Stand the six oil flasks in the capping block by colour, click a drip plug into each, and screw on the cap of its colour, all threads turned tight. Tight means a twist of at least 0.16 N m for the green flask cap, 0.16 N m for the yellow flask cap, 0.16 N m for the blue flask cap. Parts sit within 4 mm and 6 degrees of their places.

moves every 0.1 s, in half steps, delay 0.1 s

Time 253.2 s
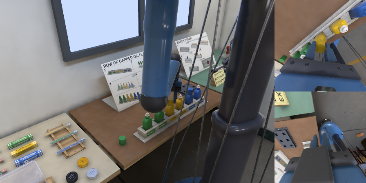C530 R638645532500600500569500428019e618600456 L541649482500600500599500487032e512598408

hold
L500506500500500500510
L500506500500500500508
hold
hold
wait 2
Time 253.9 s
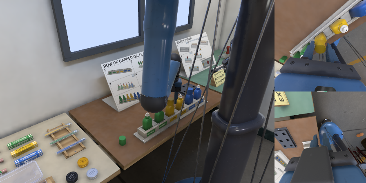C530 R638645532500600500569500428019e618600456 L541650482500600500599500486040e512598408

L500498500500492500500
L500496500500450500500
L500496500500406500500
L500496500500386500500
L500498500500382500500
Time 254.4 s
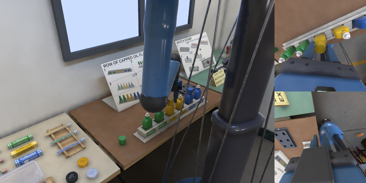C530 R638645532500600500569500428019e618600456 L541649482500600500597500523040e512598408

L500500500500382500500
L500500500500384500500
L500500500500384500500
L500500500500384500500
L500500500500382500500
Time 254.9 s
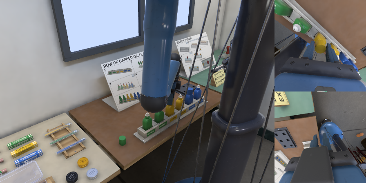C530 R638645532500600500569500428019e618600456 L541649482500600500522500598040e512598408

L500500500500382500500
L500500500500384500500
L500500500500382500500
L500500500500382500500
L500498500498384499500
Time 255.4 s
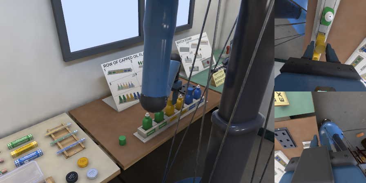C530 R638645532500600500569500428019e618600456 L541649482500600500422500562040e512598408

L500498500499384497500
L500500500500382500500
L501500498500382500500
L500500500500384500500
L500500500500384500500
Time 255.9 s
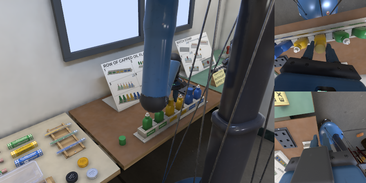C530 R638645532500600500569500428019e618600456 L541649482500600500410500456040e512598408

L500500500500382500500
L500500500500382500500
L500500500500384500500
L500500500500382500500
L500500500500382500500
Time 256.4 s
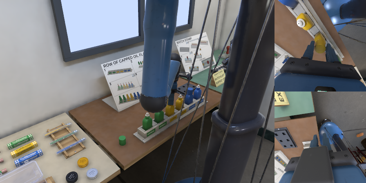C530 R638645532500600500569500428019e618600456 L541649482500600500500500400040e512598408

L500498500500384500500
L500498500500392500483
L500500500500432500500
hold
hold
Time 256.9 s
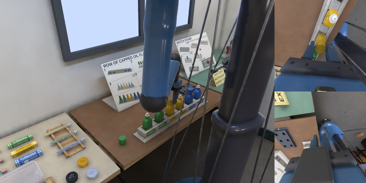C530 R638645532500600500569500428019e618600456 L541649482500600500583500444040e512598408

L501500498500500500500
hold
L500500500500508500500
L500500500500550500500
L500500500500594500500
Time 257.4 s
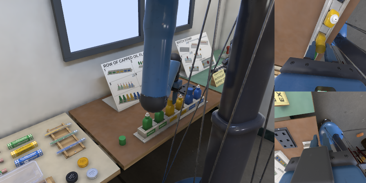C530 R638645532500600500569500428019e618600456 L541649482500600500581500442032e512598408

L501500498500612500500
L501500498500616500500
L500500500498618499500
L500500500498618499500
L501500498500618500500
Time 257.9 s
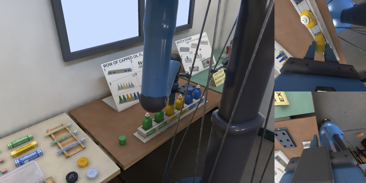C530 R638645532500600500569500428019e618600456 L541649482500600500493500400032e512598408

L501500498500618500500
L500500500500618500500
L500500500498618499500
L501500498500616500500
L501500498500616500500
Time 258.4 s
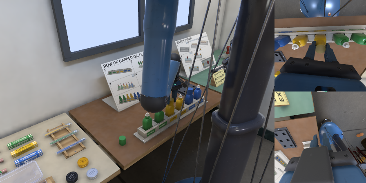C530 R638645532500600500569500428019e618600456 L541649482500600500407500463032e512598408

L500500500500618500500
L500500500500618500500
L501500498500618500500
L501500498500618500500
L500500500500618500500
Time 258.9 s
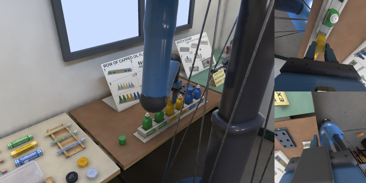C530 R638645532500600500569500428019e618600456 L541649482500600500434500575032e512598408

L500500500500618500500
L500500500500618500500
L501500498500618500500
L501500498500616500500
L500500500500616500500
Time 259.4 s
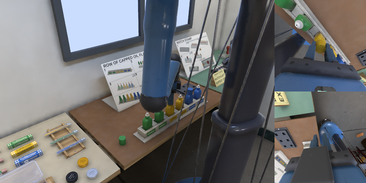C530 R638645532500600500569500428019e618600456 L541649482500600500529500596032e512598408

L500500500500618500500
L500500500500618500500
L501500498501618498500
L501500498501610498500
L500500500500568500500
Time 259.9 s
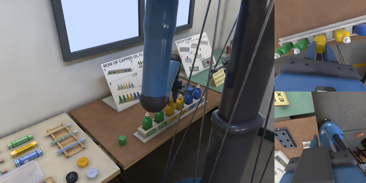C530 R638645532500600500569500428019e618600456 L541650482500600500599500516032e512598408

hold
hold
L501500498500500500500
L501500498500500500510
L500500500500500500508
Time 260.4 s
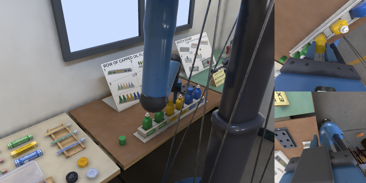C530 R638645532500600500569500428019e618600456 L541650482500600500599500486032e512598408

hold
hold
L500498500499492497500
L500500500499452497500
L500500500500406500500
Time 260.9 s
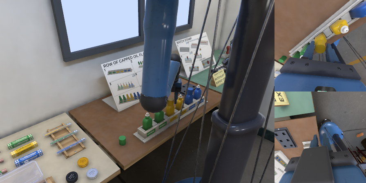C530 R638645532500600500569500428019e618600456 L541650482500600500599500488040e512598408

L501500498499386502500
L500500500500384500500
L500500500500384500500
L500498500500390500483
L500498500500432500500
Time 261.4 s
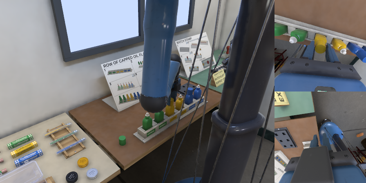C530 R638645532500600500569500428019e618600456 L541650482500600500562500578040e512598408

hold
L500500500500496500500
hold
hold
L500500500500510500500
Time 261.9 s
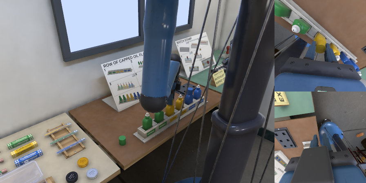C530 R638645532500600500569500428019e618600456 L541650482500600500535500593032e512598408

L500500500500552500500
L500500500500594500500
L500500500500612500500
L500500500500616500500
L500500500500618500500
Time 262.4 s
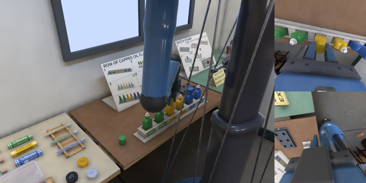C530 R638645532500600500569500428019e618600456 L541650482500600500582500557032e512598408

L500500500500610500500
L501500498500570500500
hold
hold
hold
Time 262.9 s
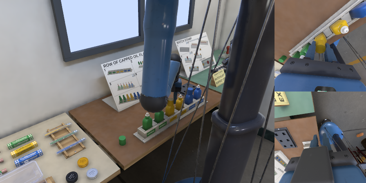C530 R638645532500600500569500428019e618600456 L541650482500600500599500487032e512598408

L498500499501502498511
hold
hold
hold
hold
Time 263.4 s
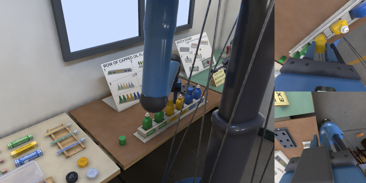C530 R638645532500600500569500428019e618600456 L541650482500600500599500487041e512598408

L502500501
L502494501
L500480500
L500464500500494500500
L499452502500484500500
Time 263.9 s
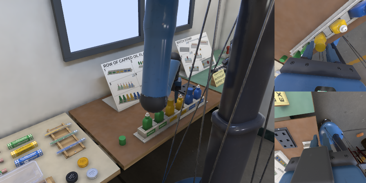C530 R638645532500600500569500428019e618600456 L541647482501600500599500487043e512598408

L495452504499474502500
L494464505499468502500
L494478505500474500500
hold
hold
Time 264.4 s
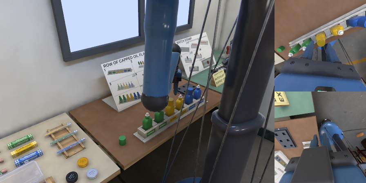C530 R638645532500600500569500428019e618600456 L539637483500600500600500509043e513599410

hold
B500499503
B500496511
B500491523
B500487535
B501484545
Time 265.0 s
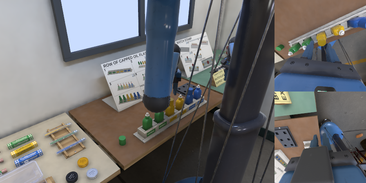C530 R636645534500600500572500430019e619600458 L539637482500600500599500513043e516599409

B501481555
B501478563
B502475570
B502474574
B502474575
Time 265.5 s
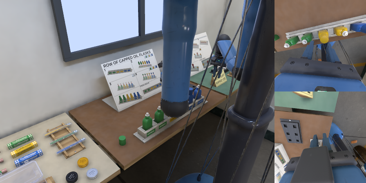C530 R621645550500600500585500448019e622600471 L538637478500600500594500534043e532599401

B502474575
B502474574
B501476569
B501478563
B501481555
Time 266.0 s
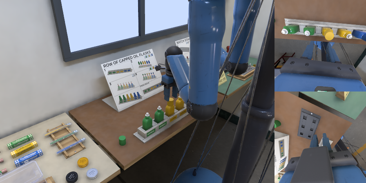C530 R599645564500600500597500474019e621600489 L539637472500600500581500559043e554599396

B501484547
B500488536
B500491524
B500496511
hold
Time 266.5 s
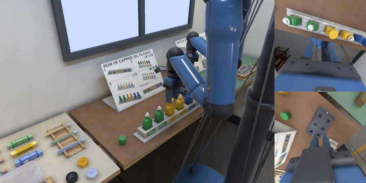C530 R584645569500600500599500490019e618600498 L540637468500600500570500571043e567599396

hold
hold
hold
hold
L484498491500480500500
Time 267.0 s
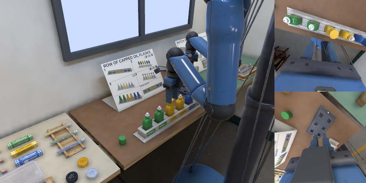C530 R583645569500600500600500490019e618600498 L540637468500600500570500571043e567599396

L465496481500454500503
L446494470502430501500
L431494462502412501504
L425496458502404501500
L424498459500400500500
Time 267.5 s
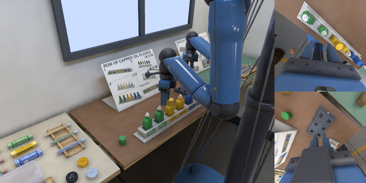C530 R583645569500600500600500490019e618600498 L529636462500600501527499596047e572599397

L427502462500400500500
L427508462500402500503
L430514461499402502500
L432520461499402502500
L436528463500402500500
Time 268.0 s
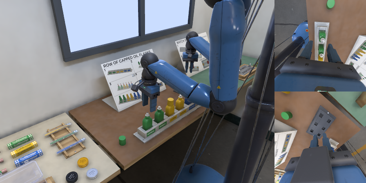C530 R583645569500600500600500490019e618600498 L509638451499600502438498578050e572600406

L440534468500400500500
L446538472498400499500
L450542478498402499503
L454544483500402500500
L457546485500402500500
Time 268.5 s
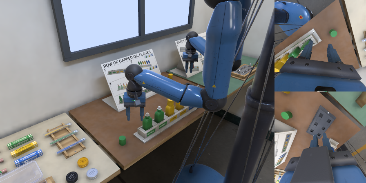C530 R583645569500600500600500490019e618600498 L491649442500600501401500485050e564601413

L459546486500402500500
L457546488500402500500
L464544489500408500500
L470540491500420500500
L477528494500442500500
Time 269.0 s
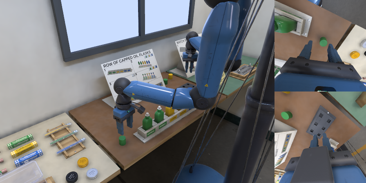C530 R583645569500600500600500490019e618600498 L481661439500600500444500417053e558601415

L488516496500464500500
L494506498499484502500
hold
L500498500500500500500
hold
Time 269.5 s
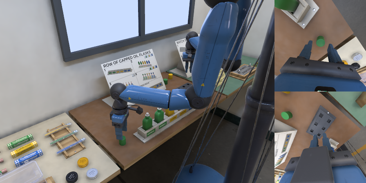C530 R583645569500600500600500490019e618600498 L478665438500600500472500404053e554601416

hold
hold
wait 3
L501500498
hold
hold
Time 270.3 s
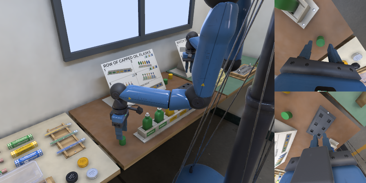C530 R583645569500600500600500490019e618600498 L478665438500600500472500404053e554601416

hold
L501506498
L501514498500500500496
L501524498
L500528500500500500490
L500530500
